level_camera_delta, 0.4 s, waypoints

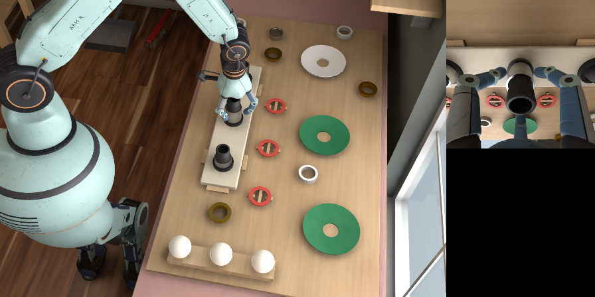R 22 1110 942, 0 100 0, 66 -1 75, 55, tips 0 -36 147, 31 17 147, -31 18 147. Base. Camera 1187, -1 81 59, 100 1 0

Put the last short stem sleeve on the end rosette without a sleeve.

R500464500500500500499t500499500i501501500m498500500 B500500500
